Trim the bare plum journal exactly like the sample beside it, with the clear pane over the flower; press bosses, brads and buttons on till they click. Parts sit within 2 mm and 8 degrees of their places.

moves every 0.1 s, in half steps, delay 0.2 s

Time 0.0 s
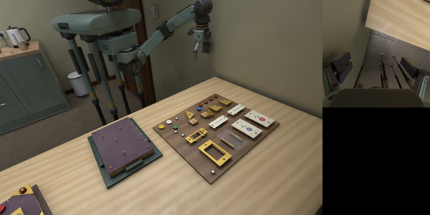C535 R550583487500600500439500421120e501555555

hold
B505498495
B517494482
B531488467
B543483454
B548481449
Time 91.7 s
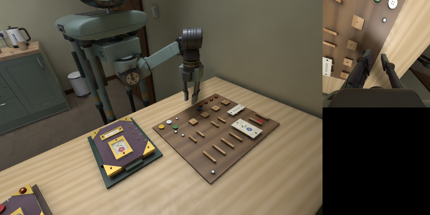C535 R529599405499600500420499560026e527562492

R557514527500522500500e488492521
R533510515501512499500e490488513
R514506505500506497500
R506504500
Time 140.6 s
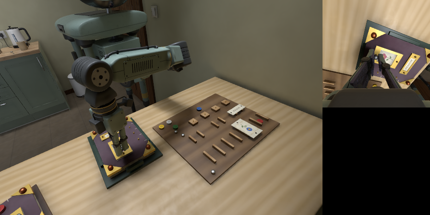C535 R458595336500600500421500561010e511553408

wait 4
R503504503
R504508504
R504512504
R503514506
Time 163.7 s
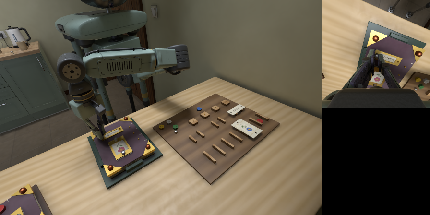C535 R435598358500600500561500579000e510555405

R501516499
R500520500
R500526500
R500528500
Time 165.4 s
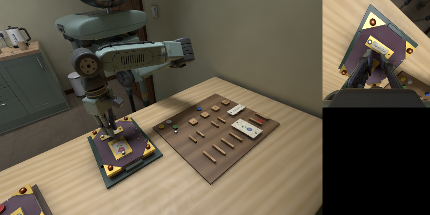C535 R452596360500600500522500598022e518551420

R639514517501398499500e540508594
R642516517501398499500e528494596
R629516515501406499500e517492583
R612518513501418499500e511494566
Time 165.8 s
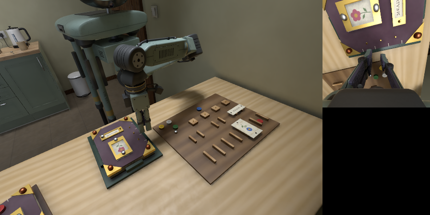C535 R486598364499600500441500581022e528554440

R587516511500436497500e505494547
R562514507500454497500
R533512504500476500500
R511508500500490500500
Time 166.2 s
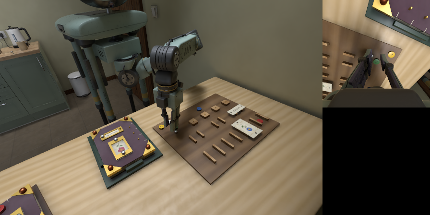C535 R503602366500600500413500549022e529553451

R503504500
hold
R500500500
hold
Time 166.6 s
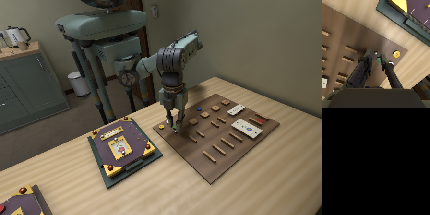C535 R504602366500600500412500547022e530553452

hold
R500508500
R500518500
R503528500
R503530500
R500524500
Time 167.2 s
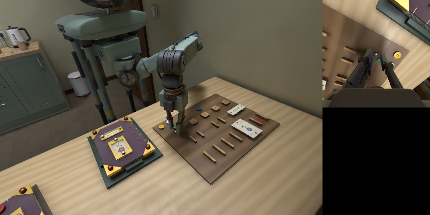C535 R504607366500600500412500547022e530555452

R500514500e500500503
R500506500
hold
hold
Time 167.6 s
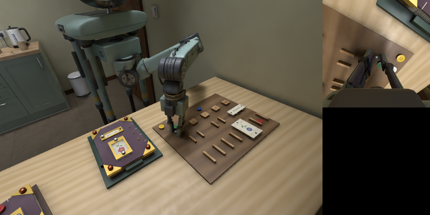C535 R504609366500600500412500547022e531556452

R500500500500500500478
hold
hold
hold
hold
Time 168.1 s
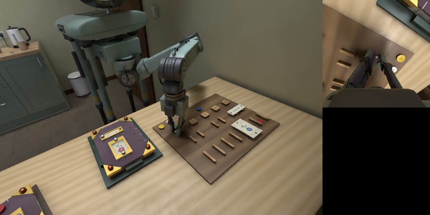C535 R504609366500600500412500547011e531556452

hold
hold
hold
hold
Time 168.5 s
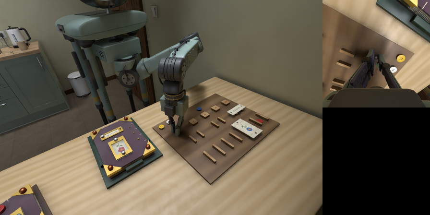C535 R504609366500600500412500547010e531556452

hold
R499490501
R494478500
R480464500500502500500e501506487
R459456500500504500500e501508476
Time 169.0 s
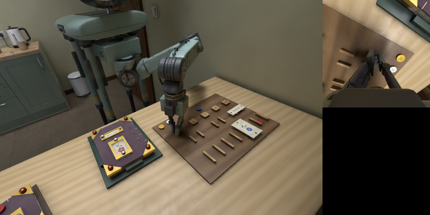C535 R504608366500600500412500547010e531555452

R431452500500508500500e491488469
R407456502500510500500e481470465
R391468501500510500500e476468458
R388482501501510501500e483490442
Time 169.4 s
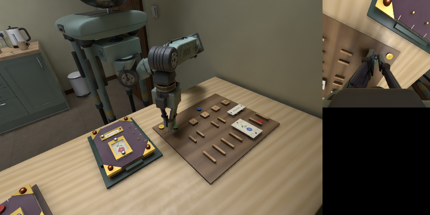C535 R493598366500600500414500550009e529553446

R387494503501510501500e486508431
R390500502500510500500
R395502502500510500500
R410502502500508503500e477512431
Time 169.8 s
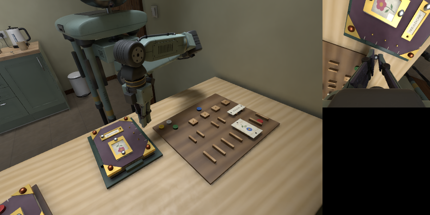C535 R469595367501600500418501557009e524551433

R431504500500506503500e485522441
R453506500
R475504501500502500500
R489502500
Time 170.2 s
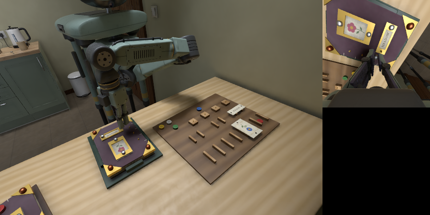C535 R451596367500600500421500561009e520553421

hold
R500500500
hold
hold
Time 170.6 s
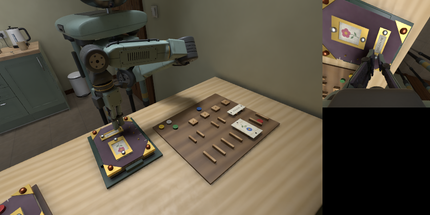C535 R449596367500600500421500561009e519552420

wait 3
R501504501
R503508503
R504512504
R504512504
R503512503
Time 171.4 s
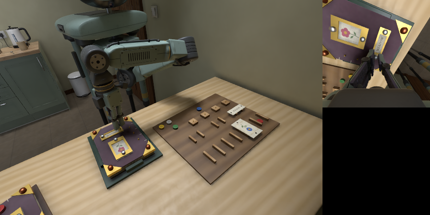C535 R449597367500600500421500561009e520553421

R501510501
R500508500
R500506500
R500506500
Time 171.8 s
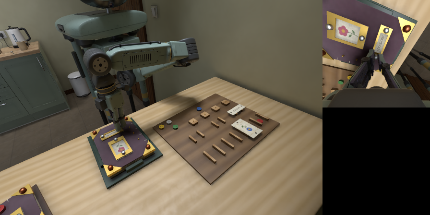C535 R450599368500600500421500561009e521554421

hold
hold
hold
R500500500500500500510
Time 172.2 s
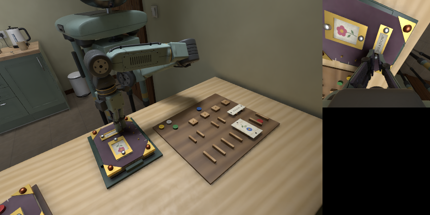C535 R450600368500600500421500561009e521555421

hold
hold
hold
hold
hold
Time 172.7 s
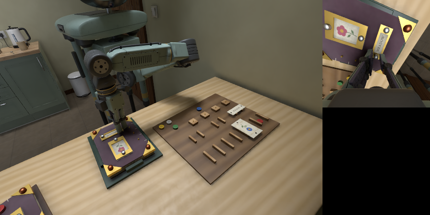C535 R450600368500600500421500561020e521555421

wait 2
R500496500
R500492500
R500490500
R501490499500500500481
R503494497
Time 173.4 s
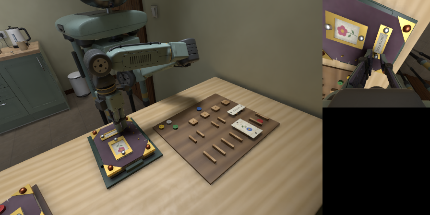C535 R450599368500600500421500561020e521554421

R506498497
hold
R501502499
R500508500
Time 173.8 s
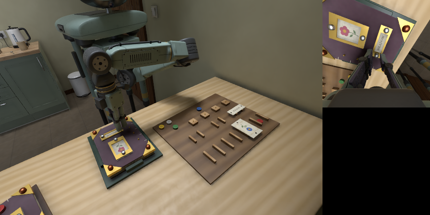C535 R450598368500600500421500561020e521554421

R500516500
R500520500
R504526496
R507530496
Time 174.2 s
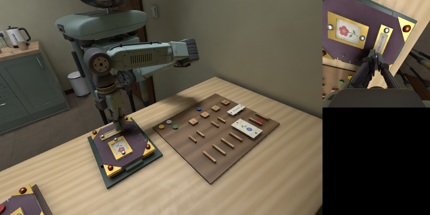C535 R450599368500600500421500562000e521555421

R506532494
hold
hold
R507516496e502500504
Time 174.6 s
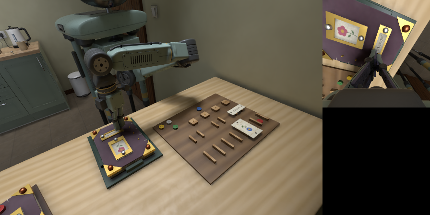C535 R450599368499600500421500562000e521555421

R507502496e499492507
R507496496
R508492497499500499532
R518486501500502500500
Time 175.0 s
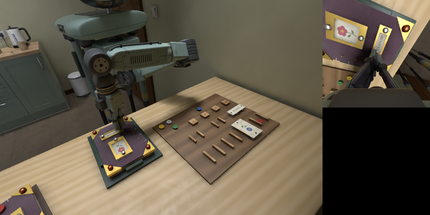C535 R450599368500600500421500561000e521554421

R536484506500504500500
R564490511500506500500
R587498516500508500500e537524560
R602508518500508500500e541534570
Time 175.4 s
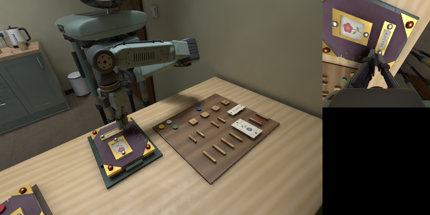C535 R456596368500600500422500563013e524556426

R601514516500508500500e533520576
R595518516500510500500e522504579
R582518515500508497500e516506565
R565516513500506497500
